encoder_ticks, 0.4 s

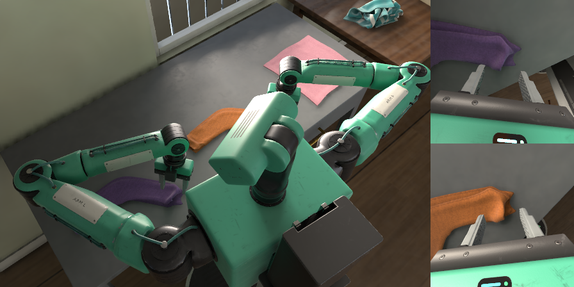R joints 85 80 -86 133 89 -87 96, 407 -348 827, 4 4 -100, -67 -74 -5, 62. L joints 89 33 -91 136 99 -100 60, 330 130 829, -13 21 -97, -70 -72 -6, 62. Torso joints 481. Base. Camera -195 271 1842, 49 -28 -83, -52 -86 -2
3019,2957,1070,3565,3055,1057,3137,62,3062,2426,1013,3592,3169,913,2726,62,481,0,0,2048

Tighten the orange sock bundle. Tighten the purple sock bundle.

3012,2956,1067,3563,3048,1064,3136,62,3055,2423,1007,3589,3158,916,2726,62,481,0,0,2048
